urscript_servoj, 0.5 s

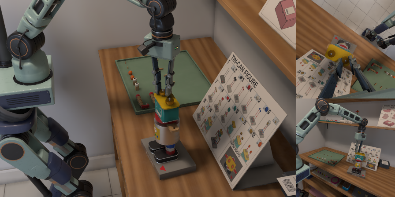R joints 28 33 -19 74 10 75 84, 467 -359 267, 0 0 -100, -76 65 0, 24. Torso joints 345. Base. Camera 222 -1551 1012, 14 83 -54, 98 -18 -4
servoj([0.4802, 0.5746, -0.3293, 1.2838, 0.1832, 1.3132, 1.4701])
rq_move(210)
set_torso([0.345])
set_base([0.000, 0.000, 0.0000])

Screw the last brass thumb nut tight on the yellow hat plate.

servoj([0.3680, 0.6012, -0.5161, 1.2874, 0.2945, 1.3257, 2.4435])
rq_move(226)
set_base([0.000, 0.000, -0.0002])
